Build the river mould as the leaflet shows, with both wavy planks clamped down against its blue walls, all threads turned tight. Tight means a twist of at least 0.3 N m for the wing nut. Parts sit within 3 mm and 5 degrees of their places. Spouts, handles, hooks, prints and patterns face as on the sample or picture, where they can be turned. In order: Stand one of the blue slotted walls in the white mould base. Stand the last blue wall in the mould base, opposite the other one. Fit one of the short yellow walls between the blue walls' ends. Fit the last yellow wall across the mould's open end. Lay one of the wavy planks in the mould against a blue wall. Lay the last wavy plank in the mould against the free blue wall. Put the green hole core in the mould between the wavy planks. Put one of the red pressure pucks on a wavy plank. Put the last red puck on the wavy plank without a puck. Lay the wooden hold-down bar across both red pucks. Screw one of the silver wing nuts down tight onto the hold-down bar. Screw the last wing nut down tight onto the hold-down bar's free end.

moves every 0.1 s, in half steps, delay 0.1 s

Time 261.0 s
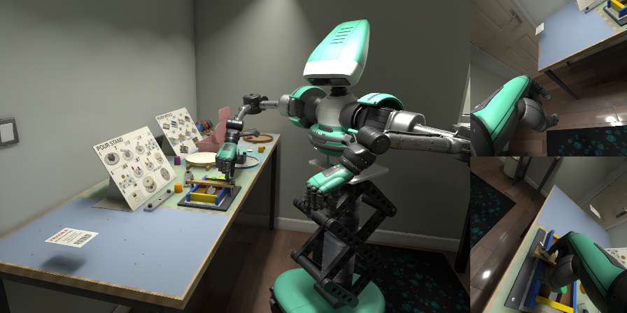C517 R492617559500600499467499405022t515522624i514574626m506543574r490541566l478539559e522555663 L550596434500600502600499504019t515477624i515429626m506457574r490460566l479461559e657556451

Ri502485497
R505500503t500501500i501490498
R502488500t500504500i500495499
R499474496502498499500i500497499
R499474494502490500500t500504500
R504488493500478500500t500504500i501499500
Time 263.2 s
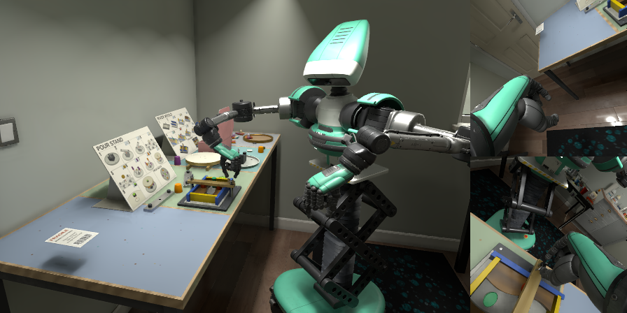C517 R494613552501600500599499485008t515530624i516564626m506543575r490540566l479539560e508559624 L550595434500600502600499504019t515477624i515429626m506457574r490460566l479461559e657556451

R503500497500482502500
hold
hold
hold
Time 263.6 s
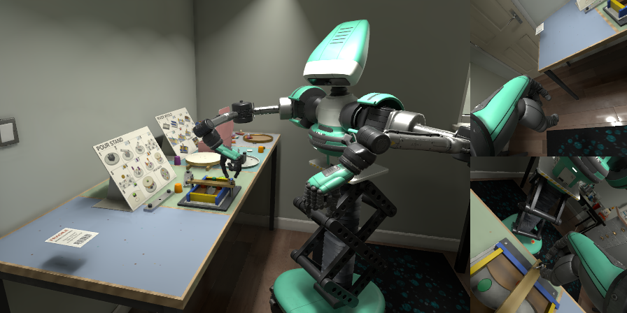C517 R494612551500600500600500501008t515530624i516564626m506543575r490540566l479539560e508559619 L550595434500600502600500504019t515477624i515429626m506457574r490460566l479461559e657556451

R505512497502500500500e500498500
R505522495504504501500
R503522495502532500500
R502514499500564500500
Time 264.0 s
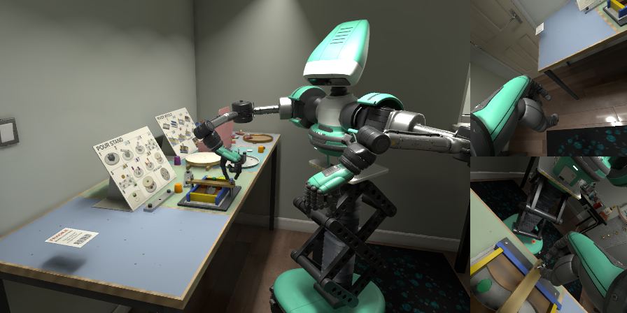C517 R494615551500600501600500500008t515530624i516564626m506543575r490540566l479539560e508559619 L550595434500600502600500504019t515477624i515429626m506457574r490460566l479461559e657556451

R502506500500580502500
R502502500500584502500e511498581
R502502500500584502500
R502500499500584502500
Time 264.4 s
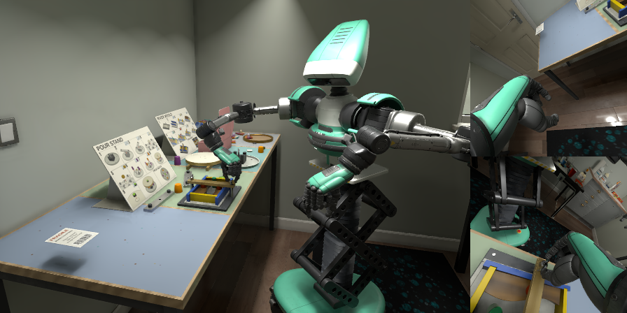C517 R494616551500600502588501452009t512529624i516564626m506543575r490540566l479539560e509561631 L550595434500600502600500504019t515477624i515429626m506457574r490460566l479461559e657556451

R500502498500584502500t505501500i499499499
R500500498498582501500t507501500e523492567
R500500500498570501500t508502501
R498500500498558501500t510502501i498499500
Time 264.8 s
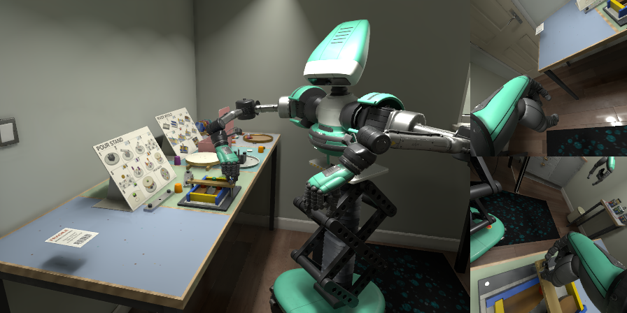C517 R495616551500600502547502412010t509529624i516564625m506543575r490540566l479539560e513559646 L550595434500600502600500504019t515477624i515429626m506457574r490460566l479461559e657556451

R499500498500552500500t509504500i499497499m500500499r500500499l500500499
R498500500500552502500t508509498i499492498m500500497r500500498l500500498e513484530
R496500499500552502500i499491497r500500497l501500497
R496500499500552502500t510507499i499493498m500500497r500500497
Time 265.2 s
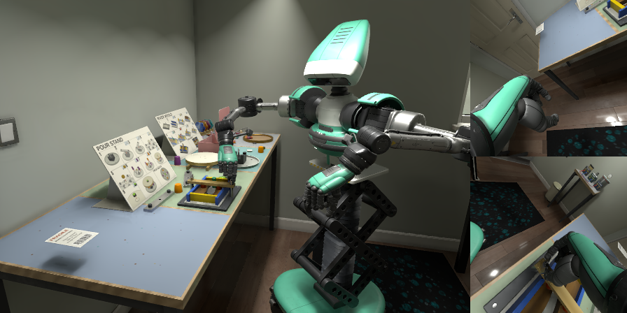C517 R495616550501600502511502401009t505530623i517564625m506544574r490540566l478539559e516556652 L550595434500600502600500504019t515477624i515429626m506457574r490460566l479461559e657556451

R494500501500552502500m500500497r500500497l501501497
R494500501499554504500t513507500m500500497r500500497
R493500502501554504500t514508500i498492498m500500497r500500497l500500498
R493500502501554502500t515509500m500500497r500500497l500500498
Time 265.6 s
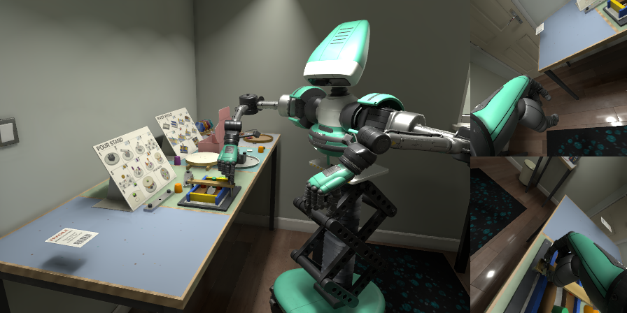C517 R495616550501600501477501403008t500531622i519563625m506544570r490540562l479540556e517555654 L550595434500600502600500504019t515477624i515429626m506457574r490460566l479461559e657557451

R491500504501554502500t517507501m500500497l500500498
R491500504503552505500t517505501i497494498m500500497r500501498l500501498
R490500506503536505500t518503502i497496499m500501498
Rt519501502i496498499m500500501r499502500l500501500e502496500
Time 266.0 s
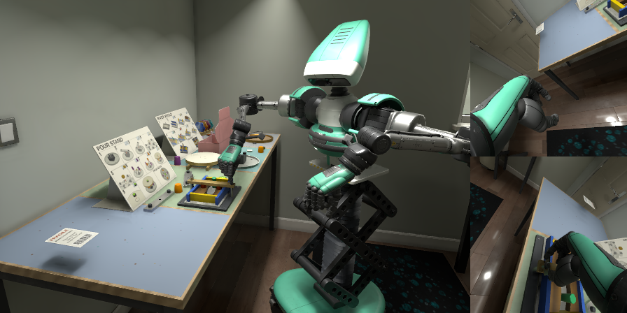C517 R495616549501600500446501416006t496532621i519563626m506544566r490540559l479540553e517555654 L551595434500600502600500504019t515477624i515429626m506457574r490460566l479461559e657557451

R490500508503510503500t520501503m500500503r500501502l500500502
Rt520500503i496499499m500500504r500500503l500499503
Ri496500499m500500503r500499503
R502502500500500500500t520500503m500500503r500499503l501499502
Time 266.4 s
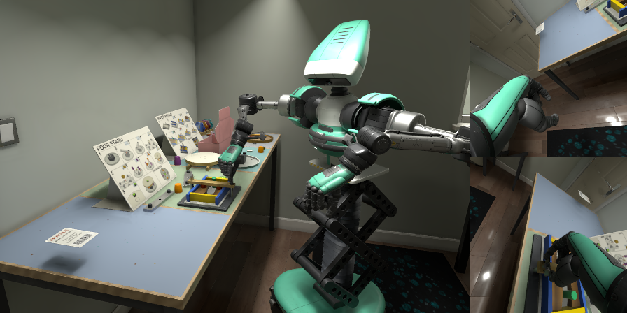C517 R495616549501600500442501418006t495532621i519562625m506544568r490541560l478540555e516555653 L550595434500600502600500504019t515477624i515429626m506457574r490460566l479461559e657556451

Rl501500502
Rm500500502
Ri497500500l500500501
R504500499500500500500
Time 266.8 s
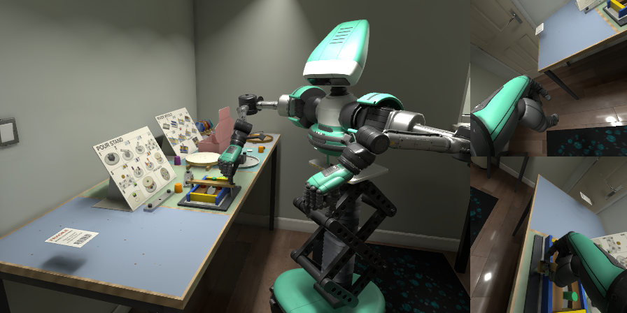C517 R496616549502600499444500417006t495532621i519563625m506544571r490540563l479540557e516555653 L550595435500600502600499504019t515477624i515429626m506457574r490460566l479461559e657556451

hold
hold
hold
R504500499500500500500
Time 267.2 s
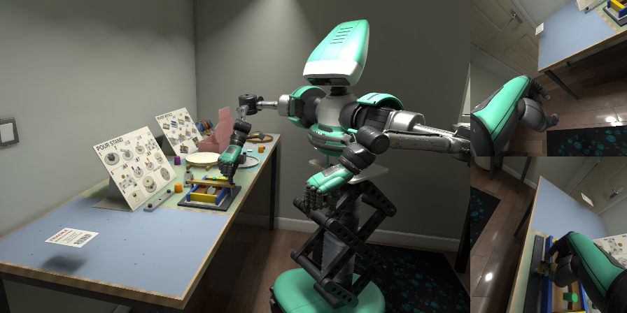C517 R496616549503600499446500416007t495531621i518562625m506544572r490540563l479539557e517555654 L550595434500600502600499504019t515477624i515429626m506457574r490460566l479461559e657556451

hold
hold
hold
hold
R500500502506488508500t516500503r500500501
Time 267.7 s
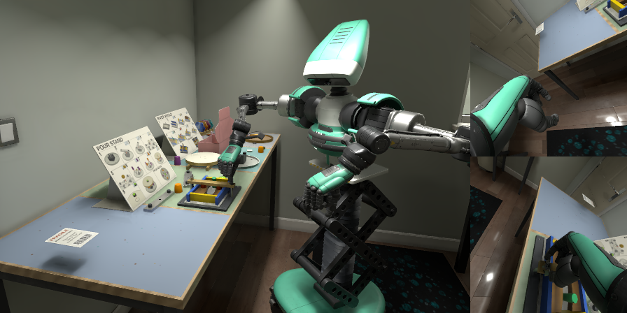C517 R496616549504600498448501415007t495531621i518562625m506544572r490540563l479539557e517555654 L550595434500600502600499504019t515477624i515429626m506457574r490460566l479461559e657556451

R494502507506458508500t516496503i498505500m500500501l500500501e505486512
R492496506503436505500t514492503i498510500m500500502r500500502l500500502
R493490504500432502500t511490502i498511500m500500503r500500502
R496480501498446501500t512489502i498511500m500500502
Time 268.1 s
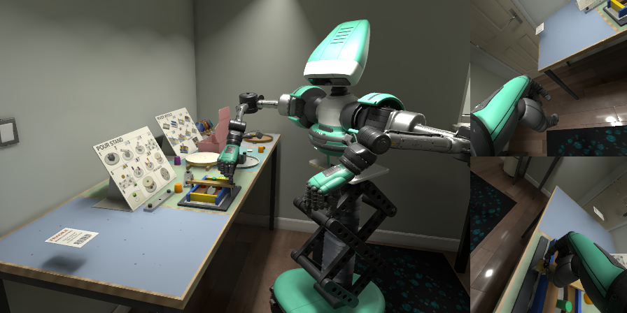C517 R495616550501600502472502404010t503529623i517565625m506544572r490540564l478539558e517553654 L551595434500600502600500504019t515477624i515429626m506457574r490460566l479461559e657556451

R500472498498464501500t512490501i497510500
R505478497500480500500t507496500i498504500
R505488497t501499500i499500500
Rt498501500i500498500
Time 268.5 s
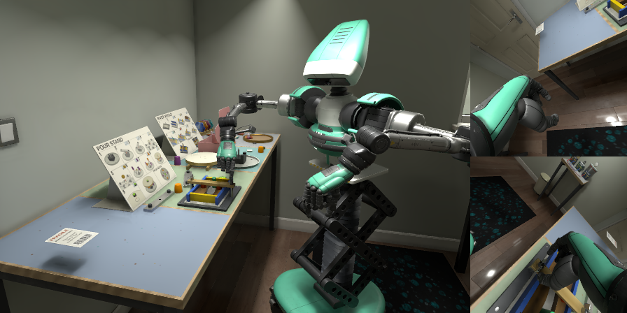C517 R494612550500600501501501400027t517518624i514577625m506544574r490540566l478539559e516553653 L550595434500600502600500504019t515477624i515429626m506457574r490460566l479461559e657556451

hold
Rt499499500i501500500
R502492499t500493500i501506500
R502478499t500488500i500512500
